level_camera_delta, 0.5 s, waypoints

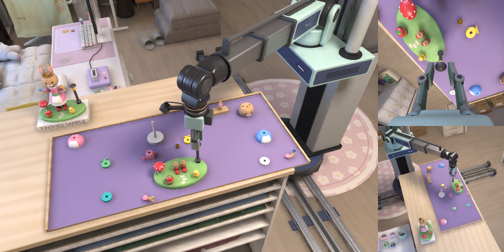R -2 705 631, 0 100 1, 23 -1 97, 29. Base. Camera 1669, -3 71 70, 100 4 0

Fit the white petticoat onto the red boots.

R381482594499438499496
